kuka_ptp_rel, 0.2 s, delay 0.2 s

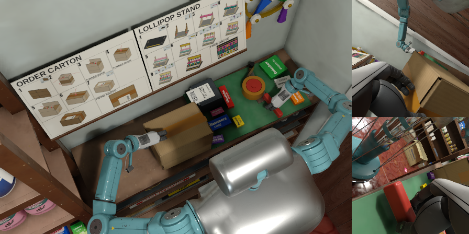R joints 32 63 -48 69 116 -69 -129, 403 -416 40, 31 8 -95, -27 96 0, 16, tips 18 28 124, 20 60 125, 5 58 124. L joints 40 51 -41 105 102 -61 -69, 434 154 200, 23 -31 -92, 10 95 -29, 49, tips 15 -15 124, 21 -80 126, 4 -79 125. Torso joints 419. Base. Camera -154 285 1648, 40 -16 -90, -46 -89 -5

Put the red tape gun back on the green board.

R: PTP_REL {A1 1.33, A2 1.86, A3 0.97, A4 3.16, A5 0.63, A6 -2.06, A7 4.11}
R: GRIP(21.9)
R: SET_thumb({thumb_x -0.1, thumb_y -1.7, thumb_z 0.2})
R: SET_index({index_x -0.3, index_y 1.2, index_z 0.1})
R: SET_middle({middle_x 0.0, middle_y 2.0, middle_z 0.3})
L: PTP_REL {A1 -3.73, A2 1.22, A3 3.77, A4 -3.87, A5 7.39, A6 -1.63, A7 -9.25}
L: GRIP(39.7)
L: SET_thumb({thumb_x -0.1, thumb_y -4.9, thumb_z 0.0})
L: SET_index({index_x -1.2, index_y 10.1, index_z -0.6})
L: SET_middle({middle_x 0.0, middle_y 4.7, middle_z 0.3})
